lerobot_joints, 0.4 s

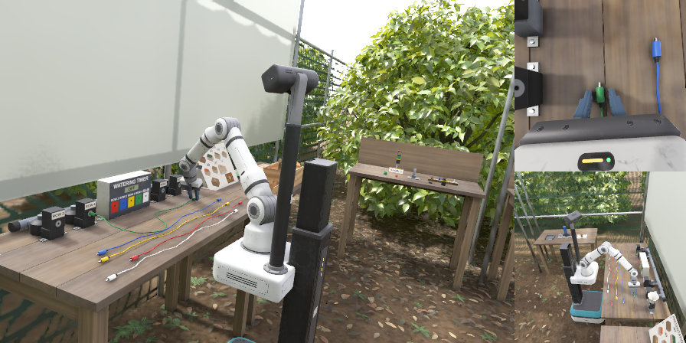R joints 21 40 92 -35 41 88, 616 -308 18, 4 -42 -91, -99 -11 0, 30. Torso joints 438. Base. Camera -535 1355 620, 42 -88 -21, -89 -45 11
{"j1.pos": 21.4, "j2.pos": 40.1, "j3.pos": 92.0, "j4.pos": -34.8, "j5.pos": 41.3, "j6.pos": 87.5, "grip.pos": 27, "t1.pos": 437.5, "forward.pos": 0.0, "left.pos": 0.0, "turn_left.pos": 0.0}

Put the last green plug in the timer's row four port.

{"j1.pos": 21.4, "j2.pos": 40.5, "j3.pos": 92.0, "j4.pos": -35.2, "j5.pos": 40.8, "j6.pos": 88.0, "grip.pos": 27, "t1.pos": 437.4, "forward.pos": -0.1, "left.pos": 0.0, "turn_left.pos": 0.0}
